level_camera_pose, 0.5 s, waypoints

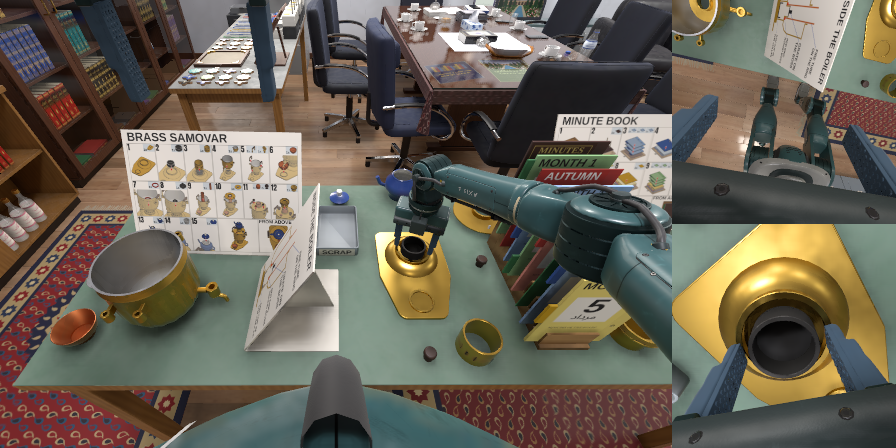R 188 554 488, 1 100 0, 93 -1 -38, 69. L -123 106 288, 0 100 0, 100 0 0, 110. Base. Head 0 45. Camera 607, 0 70 71, 100 0 0
R547638372501600500593499462069 L469527322500600500600500500110 B500500500 E500500

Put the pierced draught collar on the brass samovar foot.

R553630358501600500596499471081
